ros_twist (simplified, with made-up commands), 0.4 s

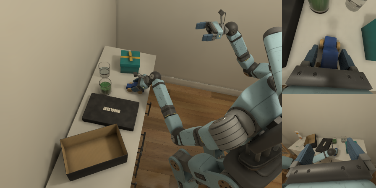R 553 -64 1276, 41 91 -7, 91 -41 -2, 94. L 696 245 844, 50 50 -71, 71 -70 0, 62. Camera -43 842 2021, 45 -40 -80, -57 -82 9

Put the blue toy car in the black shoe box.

right_twist: {linear: {x: 0.000, y: 0.000, z: 0.000}, angular: {x: 0.00, y: 0.00, z: 0.00}}
right_gripper: {position: 0.094}
left_twist: {linear: {x: 0.000, y: 0.000, z: -0.001}, angular: {x: 0.00, y: 0.00, z: 0.00}}
left_gripper: {position: 0.030}
